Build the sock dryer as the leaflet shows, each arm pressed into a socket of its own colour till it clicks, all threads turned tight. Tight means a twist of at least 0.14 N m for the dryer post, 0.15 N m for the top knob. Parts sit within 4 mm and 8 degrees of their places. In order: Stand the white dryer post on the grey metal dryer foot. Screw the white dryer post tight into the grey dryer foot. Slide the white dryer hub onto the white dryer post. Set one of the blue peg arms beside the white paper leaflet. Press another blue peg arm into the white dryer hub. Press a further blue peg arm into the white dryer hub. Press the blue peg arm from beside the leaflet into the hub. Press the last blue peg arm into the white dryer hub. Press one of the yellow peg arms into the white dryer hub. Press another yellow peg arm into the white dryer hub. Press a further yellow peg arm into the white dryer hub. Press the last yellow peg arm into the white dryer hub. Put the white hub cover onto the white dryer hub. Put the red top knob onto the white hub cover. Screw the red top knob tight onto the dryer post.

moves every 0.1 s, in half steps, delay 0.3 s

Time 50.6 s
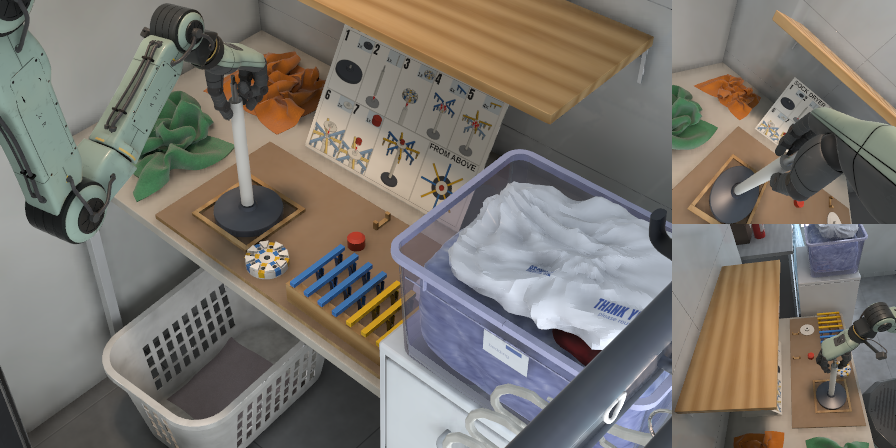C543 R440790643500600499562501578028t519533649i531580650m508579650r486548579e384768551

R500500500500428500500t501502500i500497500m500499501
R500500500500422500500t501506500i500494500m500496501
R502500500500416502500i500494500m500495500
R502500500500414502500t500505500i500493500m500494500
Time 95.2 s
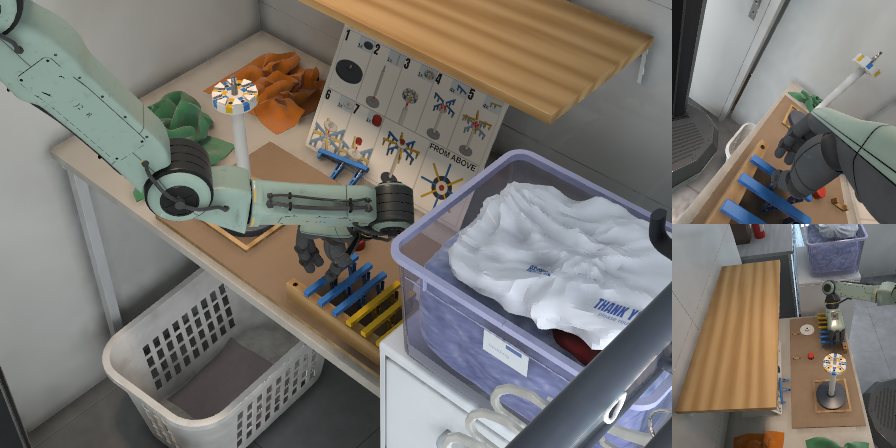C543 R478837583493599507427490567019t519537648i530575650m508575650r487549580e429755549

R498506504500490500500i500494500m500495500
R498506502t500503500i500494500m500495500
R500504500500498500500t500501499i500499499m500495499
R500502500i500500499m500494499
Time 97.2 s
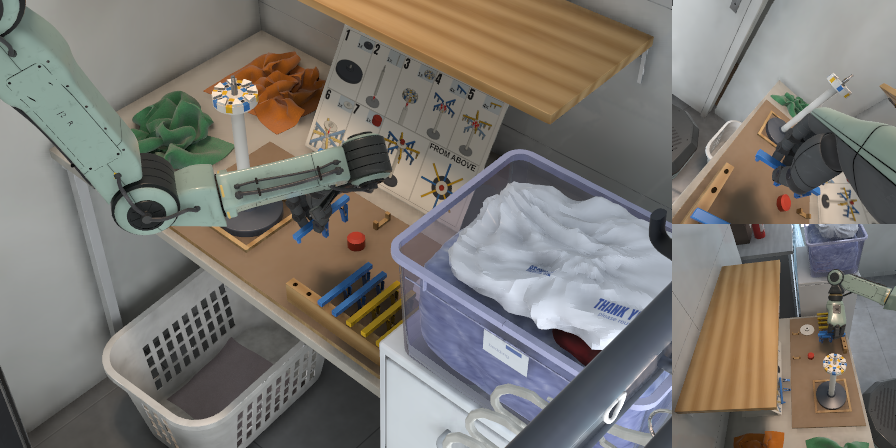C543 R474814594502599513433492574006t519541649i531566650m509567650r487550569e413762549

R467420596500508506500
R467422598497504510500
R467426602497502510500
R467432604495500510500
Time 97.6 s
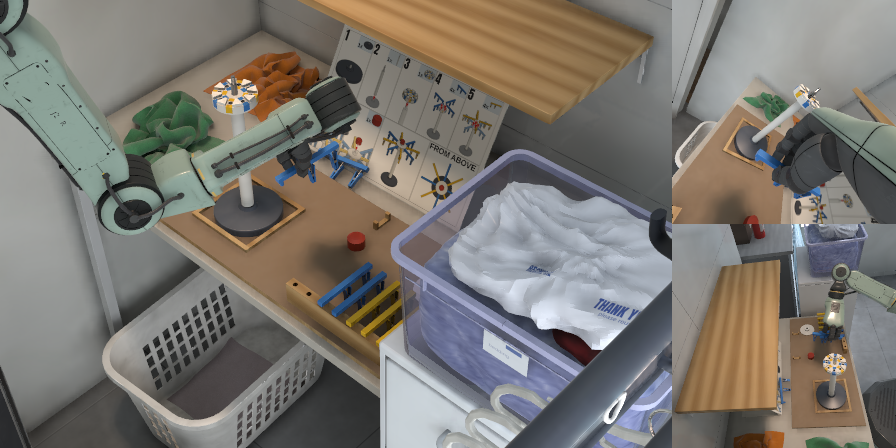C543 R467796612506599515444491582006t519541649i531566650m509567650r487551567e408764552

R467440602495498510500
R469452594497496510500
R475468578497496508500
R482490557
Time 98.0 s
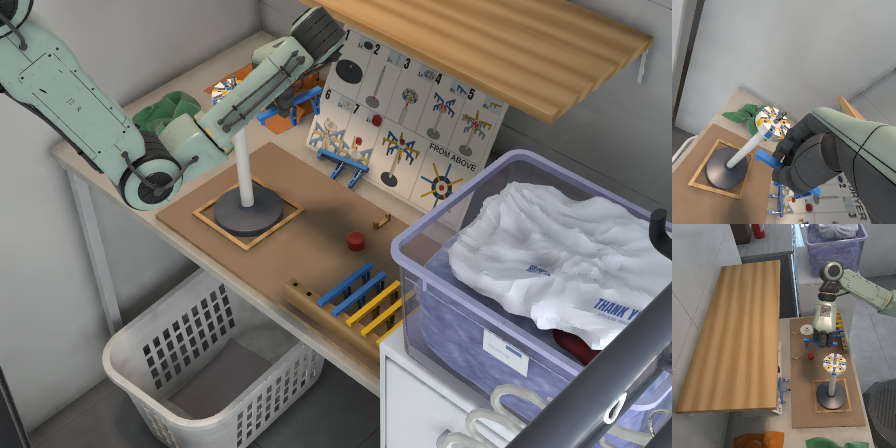C543 R460780634500599511446491583006t519541649i531566650m509567650r487551567e414760563

R488508535502498502500
R493516514
R500516502
R502516500
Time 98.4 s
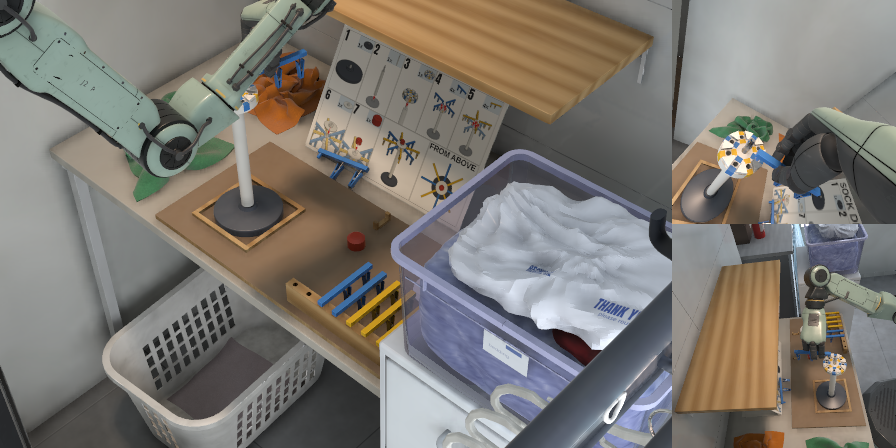C543 R454773651495600508444491582006t519541649i531566650m509567650r487551567e418755575

R500510500
hold
R500500500
Rt507534486i496483493m498486493
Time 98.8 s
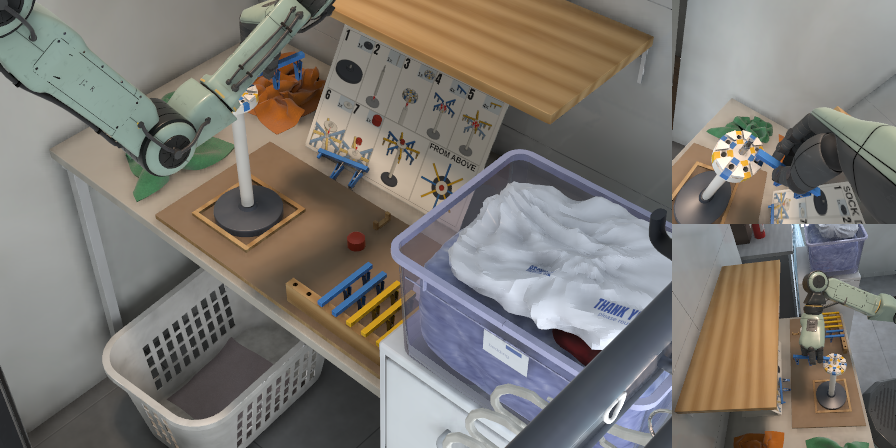C543 R453777653494599509443489582006t519541649i531566650m509567650r487551567e417755575

hold
R500500500498502498500
R502498500496506496500
R502500502496508496500
R500506502
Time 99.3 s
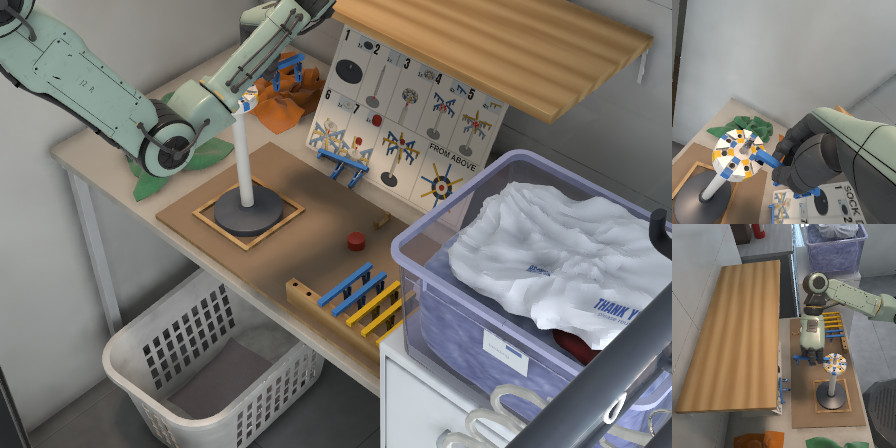C543 R453777653494599509443489582006t520541649i532566650m509567650r487551567e417755574

R498508500
R500510498
R500508498
hold
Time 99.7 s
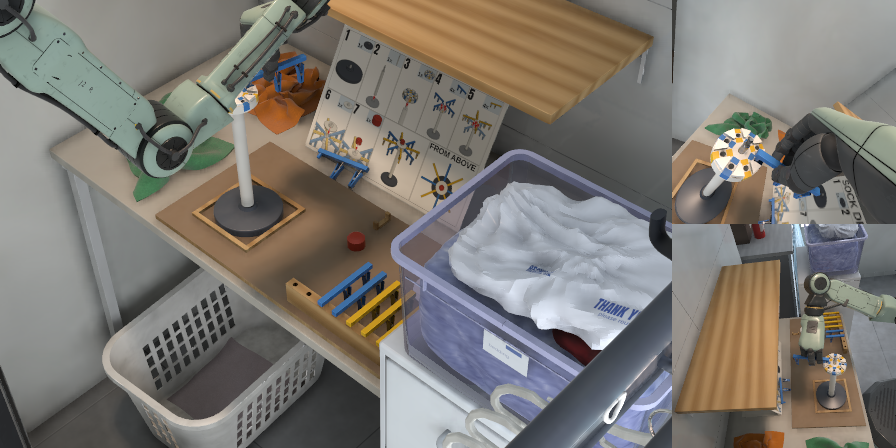C543 R453777653497600507447493584006t520541649i532566650m509567650r487551567e416756574

hold
R500500500
hold
R500502500
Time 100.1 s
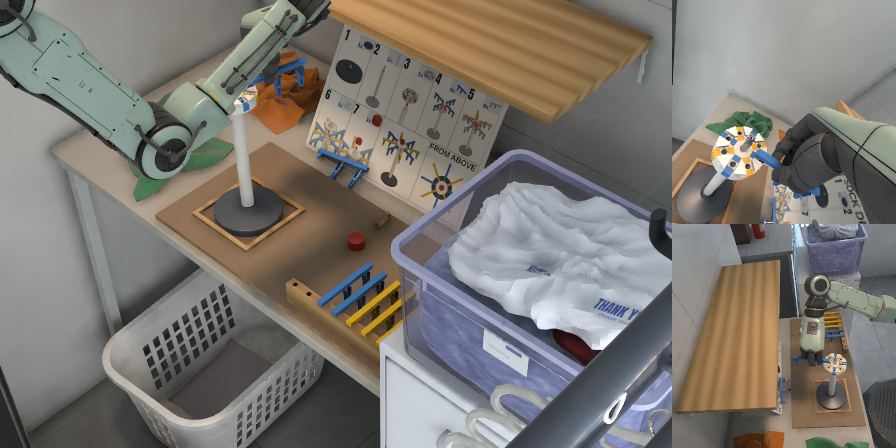C543 R453779653497600507447493584006t520541649i532566650m509567650r487551567e416756574

R500506500
R500510500
R500514498
R500516498502502498500
R498516498t508534486i495482492
R498514498
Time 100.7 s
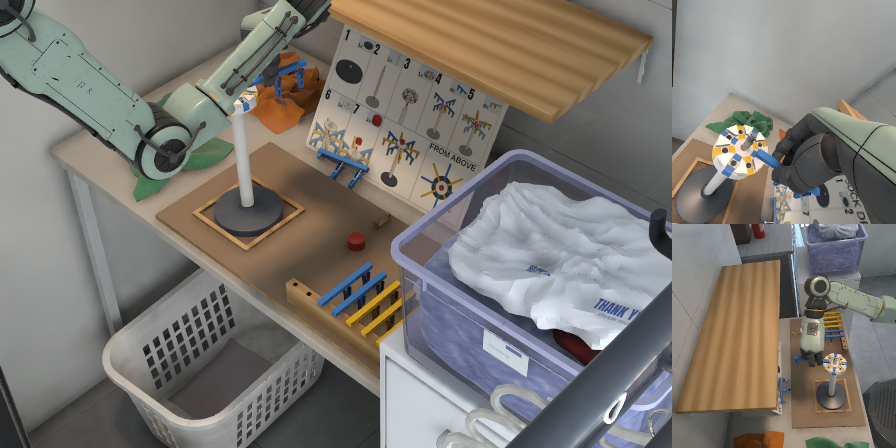C543 R453780653497600507447493584006t520541649i532566650m509567650r487551567e415756574

hold
hold
R498518498
R498522498
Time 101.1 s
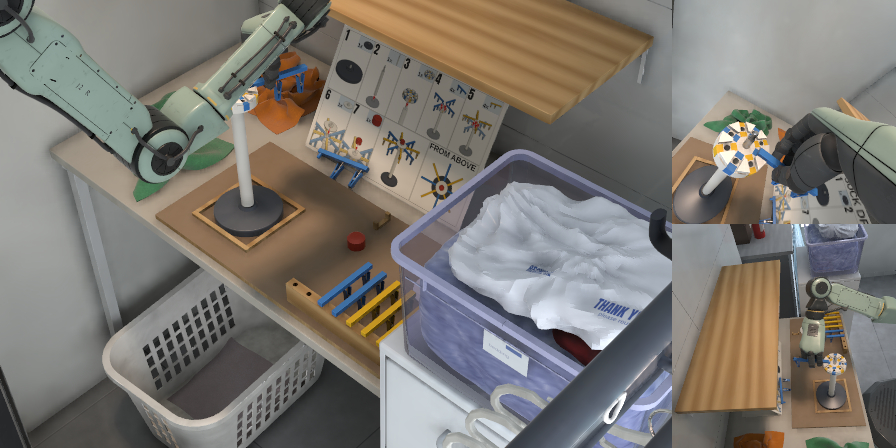C543 R454782653498600508447492585006t520541649i533565650m509567650r487551567e415757573

R498522498t503534486i494485494
hold
R498520498
hold
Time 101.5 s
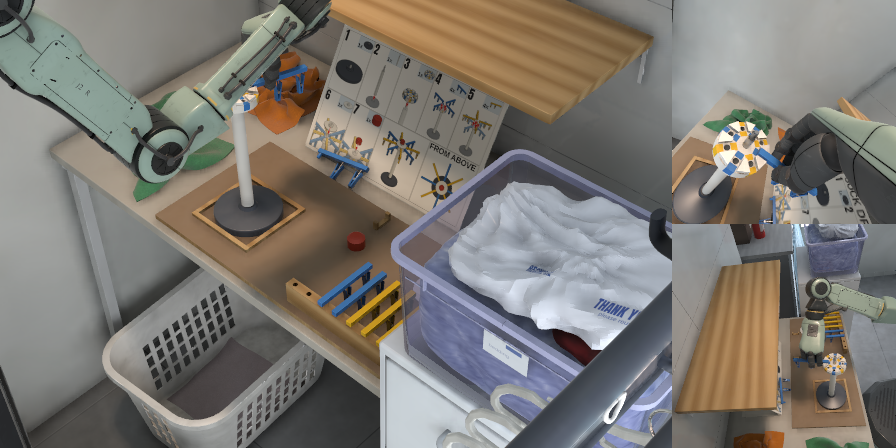C543 R454782653498600508447492585006t520541649i533565650m509567650r487551567e415757573

hold
R498512498
R498506498t503525491i498487495m498489495
R500502500t501509497i499496498m499496498
R500496500t500499500i499500500m501500500
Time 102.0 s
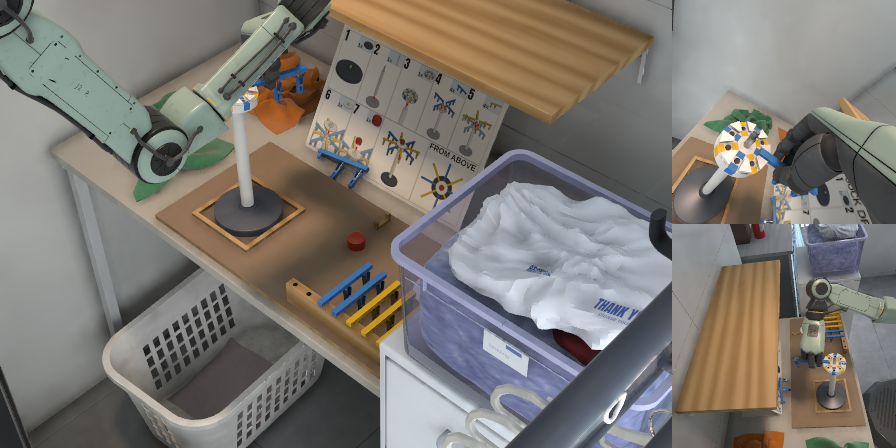C543 R453782653498600508447492585006t518542649i530566650m509567650r487551567e414757573

Ri499501500m501500500
Rm500501500
Rt500500499i500501500
Rt500498499i500503499m500503499
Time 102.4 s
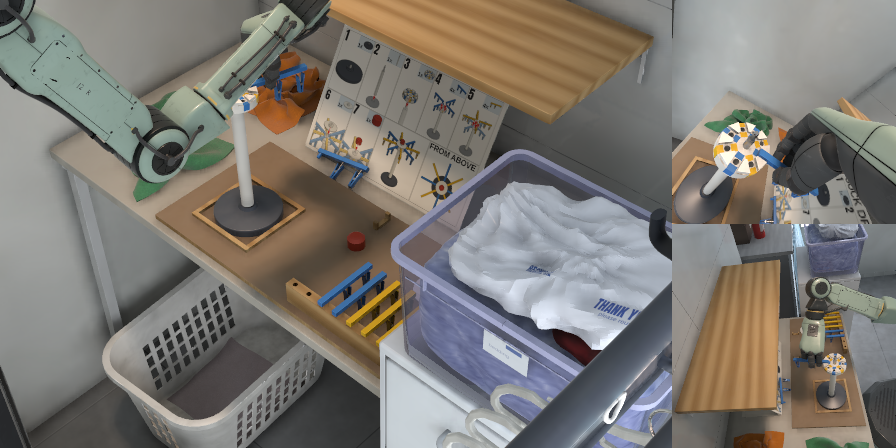C543 R453781653498600508447492585009t518540649i530567650m509568650r487551567e415757573

Rt501495499i500509499m500507499r500499504
R500498500t501495500r500497507
Rt501498500i500505500m499504500r500498509
R500496500t501501500r500499507
R500486500r500500505
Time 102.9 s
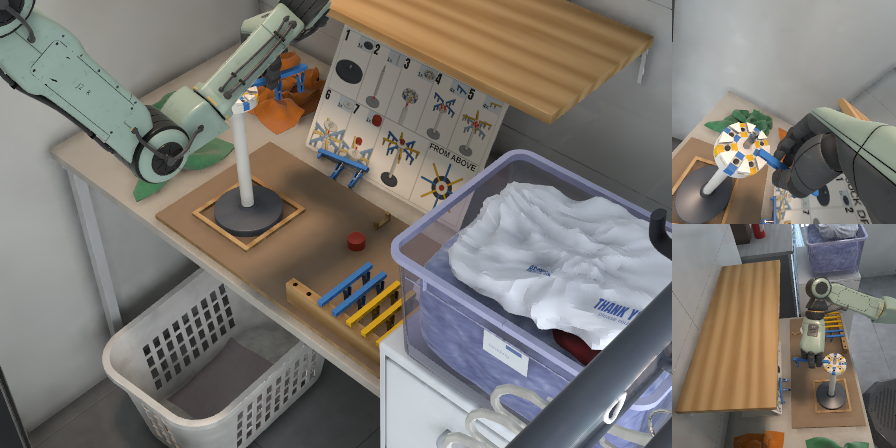C543 R453781653498600508447492585015t518538648i530571650m509572650r487551568e414757573

R500474496t500502500r500500503
R510476475500502500500r500500502
R519486451500508500500
R529506426500532502500
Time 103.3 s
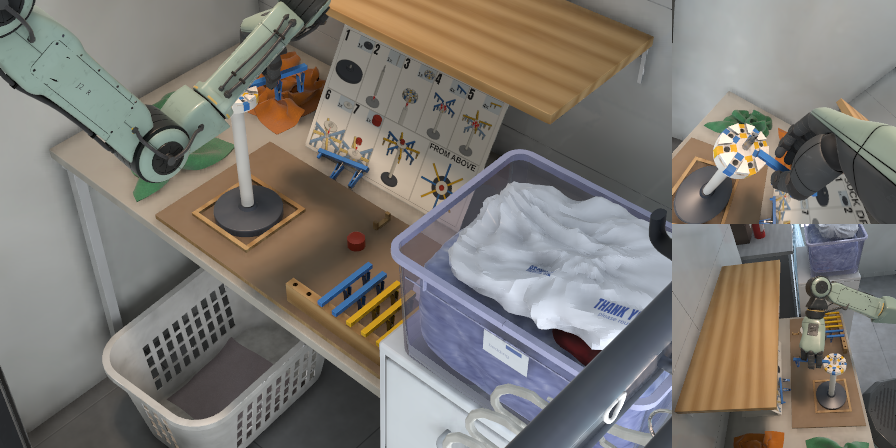C543 R453780653498600508447492585021t519536648i530576650m508576649r487549577e415756573

R536524410500558502500
R537536406500578500500
R532540412500590500500
R530544418500598500500
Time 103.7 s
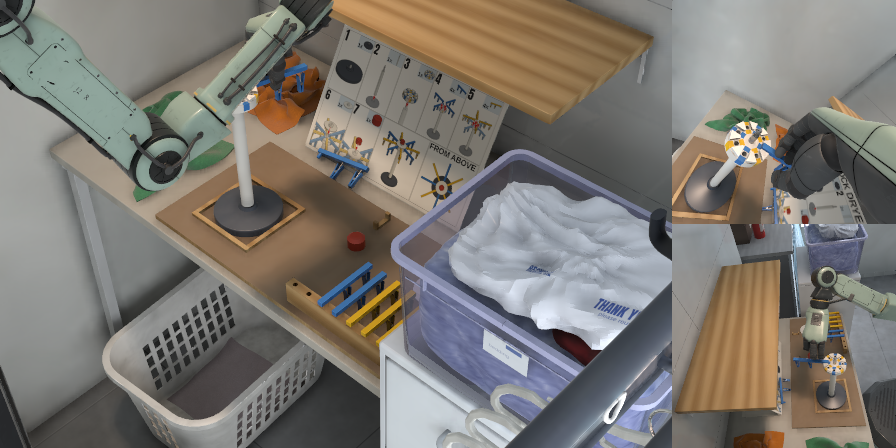C543 R458777643498600508457492590019t519537648i530576650m508576650r487549579e413759567

R532546420500600500500
R529544426500592498500
R527542432498584498500
R526542438498578498500
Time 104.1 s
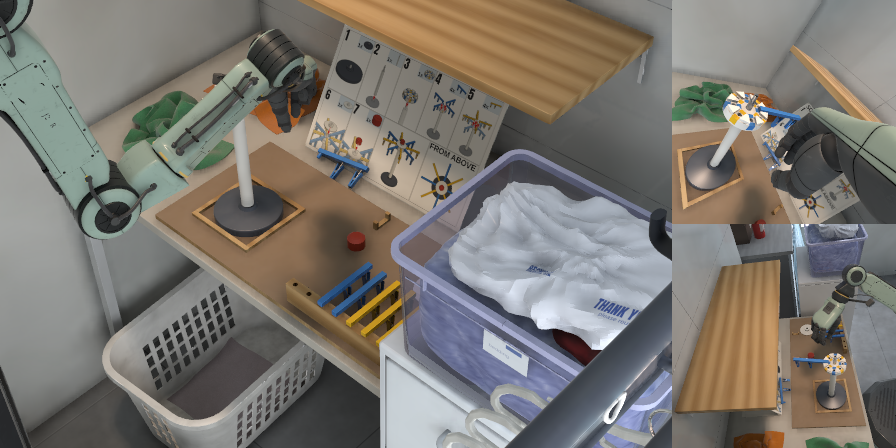C543 R465786624502600508521491597019t519537648i530576650m508576649r487549579e394767550

R524540444498574496500
R522540449498570496500
R519538451500566498500
R519540453500566498500
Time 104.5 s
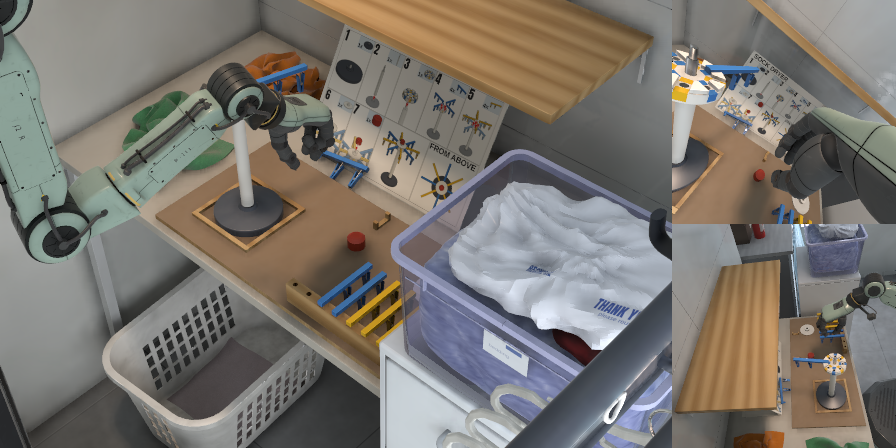C543 R472796607507600505581492559019t519537648i530576650m508576649r487549579e376769540

R521544453498566498500
R521544453498568498500
R519546455498570498500
R519550457498570498500
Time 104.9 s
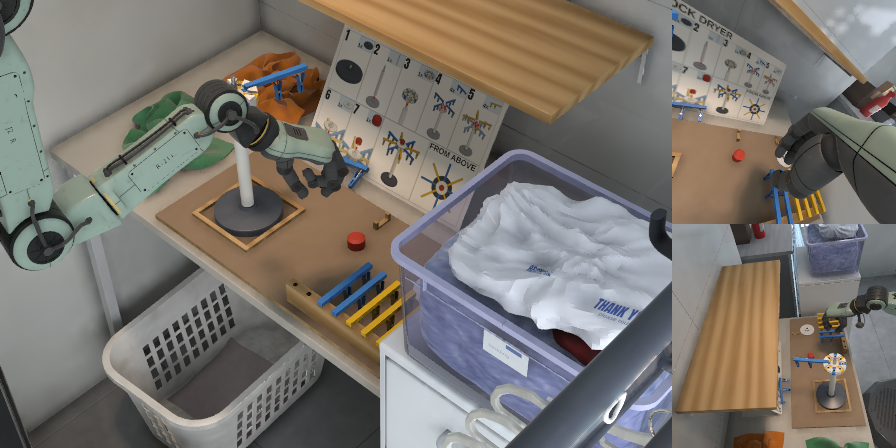C543 R476803597509600502598491518019t519537648i530576650m508576649r487549579e373769538

R521562455498572498500
R523574451498572498500
R519580459498554500500
R514578471498530500500
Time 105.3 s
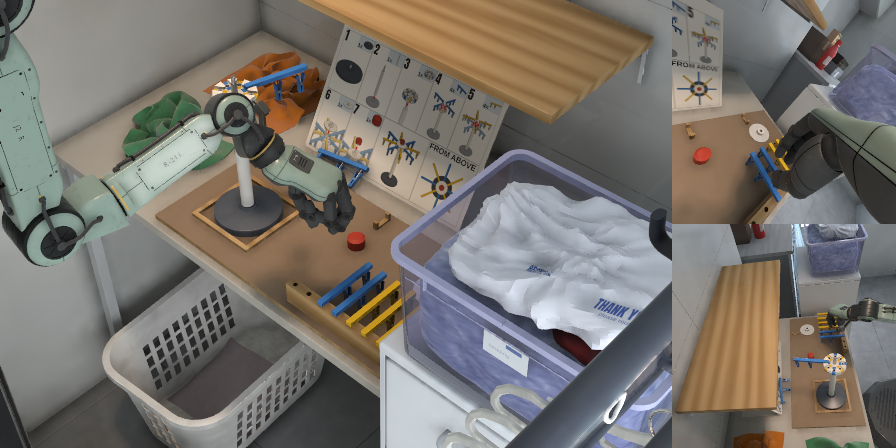C543 R480814586509600497594490466019t519537648i530576650m508576649r487549579e378769541

R507562482498514500500
R501540492
R500520500
hold
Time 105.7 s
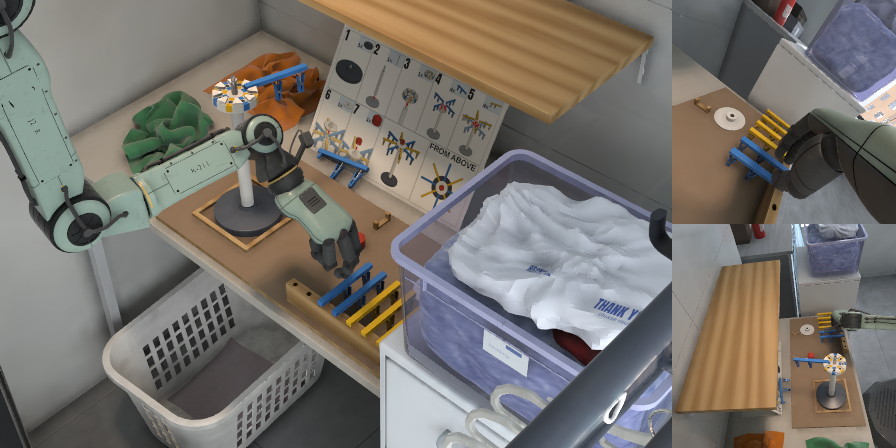C543 R485831578508600493573490433019t519537648i530576650m508576649r487549579e386768547

hold
R500500500
hold
R498502500500496500500
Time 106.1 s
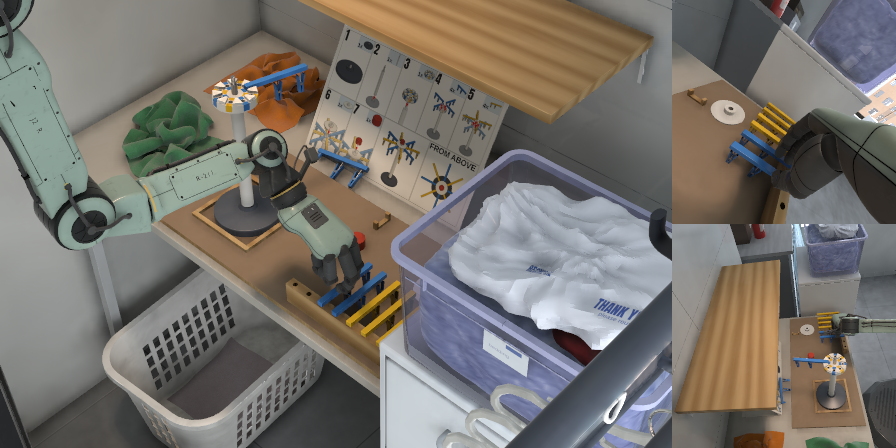C543 R485836577508599493572489431019t519537648i530576650m508576649r487549579e387768548

R498506500500492500500
R498518500500494500500
R500528500500496500500t500499500
R498526500500494500500t500503500i500497500m500496500
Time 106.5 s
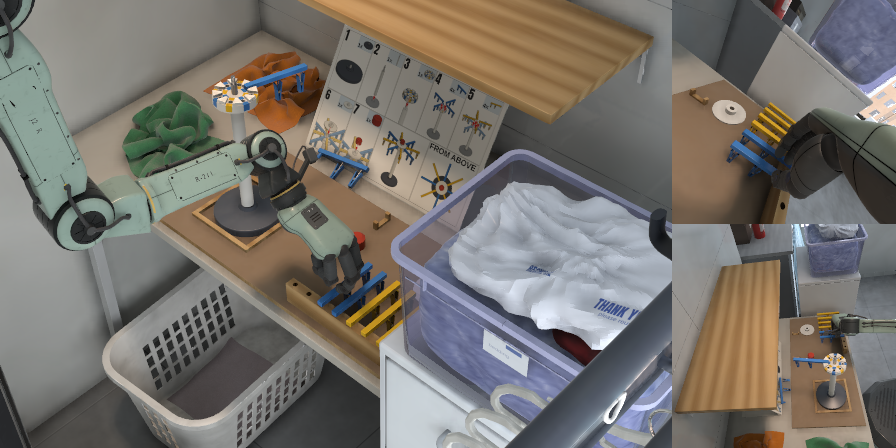C543 R485837577508599493573489433019t519537648i530576650m508576649r487549579e387768548

R498516502500488498500i500496500
R496508502500488498500t500504500m500496500
R496506500500494500500t500503500i500496500m500496500
Rt500503500i500496500m500496500
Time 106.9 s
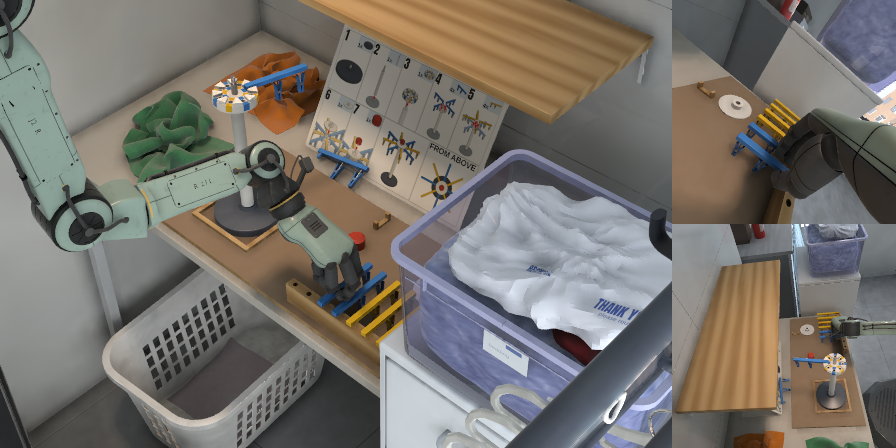C543 R484842577508599493577489437017t519538648i530574650m508574650r487549579e386768548

Rt500503500i500496500m500495500
Rt500499500i500501500m500498500
Rt501508497i500497498m500497498
Rt502520493i499491497m499492496r500500497
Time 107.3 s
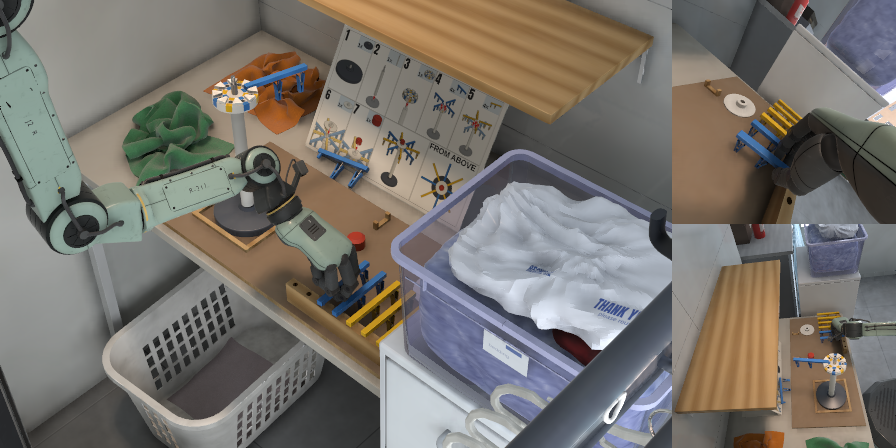C543 R484843577509599493579489440010t519541649i530570650m508569650r487549579e385768546

R500490500500498500500t504530488i498485495m499487493
R500476500r500500496
R490454503500498502500t503528488i497485494m499486493r500500497
R476434506496496504500r500500497
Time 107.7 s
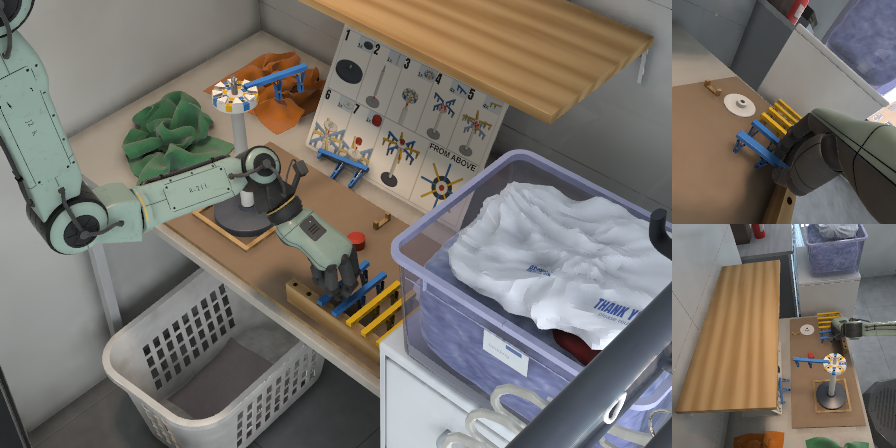C543 R484843577509599493579489440007t520543648i531570650m508568649r487549578e385768546

R453424513491480507500r500500497
R430420521487460513500r500501497
R416416528487446519500
R409414540488438523500t504528489m498485493r500501497
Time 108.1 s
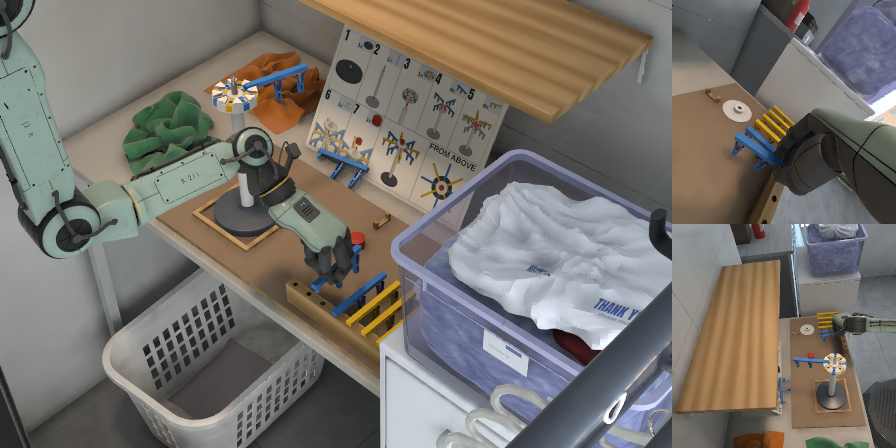C543 R480831578507599491582489444006t519544648i531569650m509568649r487549574e382769544

R408416552490432523500
R415418564496428524500r500501497
R421418575503428520500
R424418581509428517500
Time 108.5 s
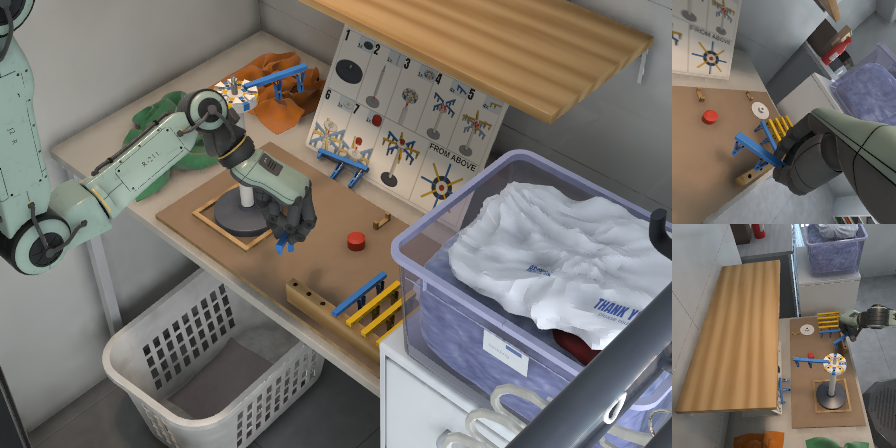C543 R461812585499599483599498483006t520544648i531569650m509568649r487550570e372768536

R426420585513438513500r500501499
R428422587514458505500
R435426594514476499500
R449430605514488495500
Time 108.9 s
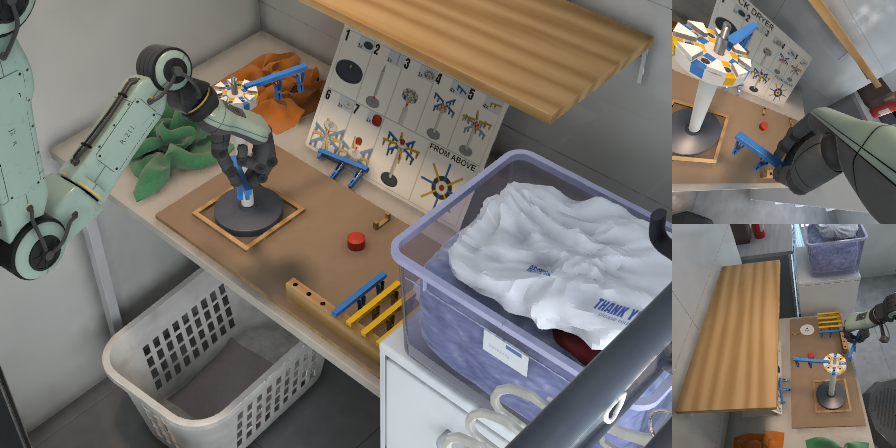C543 R444794601496599484593509536006t520544648i531569650m508568650r487551568e371768532

R464434616515492493500
R475440623515494493500
R488454621515494493500
R500470618513494493500
